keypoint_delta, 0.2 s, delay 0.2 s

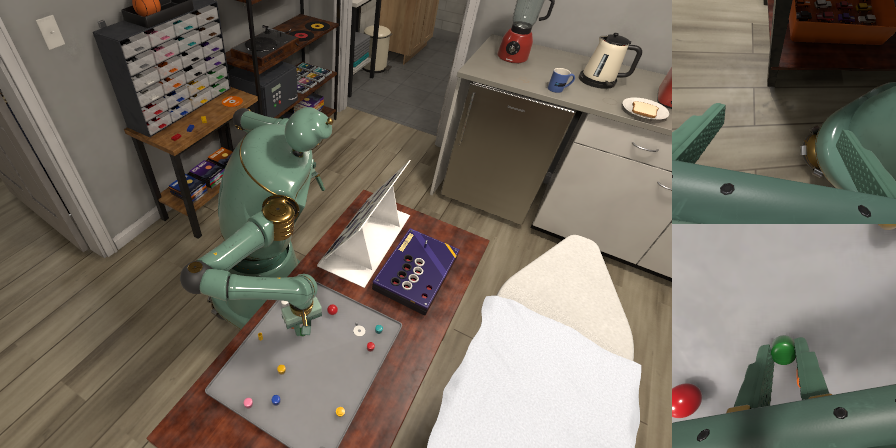R -71 1182 711, 0 100 0, -90 0 -43, 22. L -69 1372 1570, 45 77 -45, -71 0 -70, 110. Base. Camera 1930, 2 71 71, 100 -3 0

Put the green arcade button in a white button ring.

R499494500481500490520500509 L500500500 B500500500
